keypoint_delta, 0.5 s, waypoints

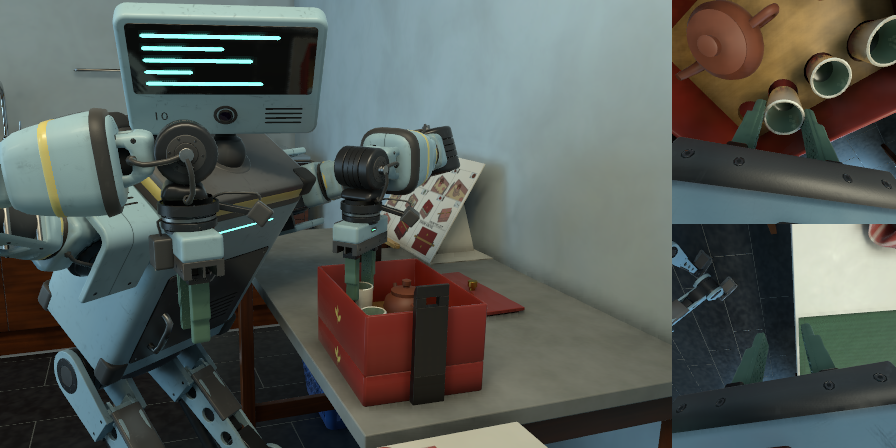R -167 288 719, 1 100 -1, 46 -1 -89, 41. L 44 348 1042, 0 100 0, -50 0 -86, 43. Base. Camera 479, 0 22 98, 100 -1 0

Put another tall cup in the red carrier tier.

L500520501503500503498500496 B500500500
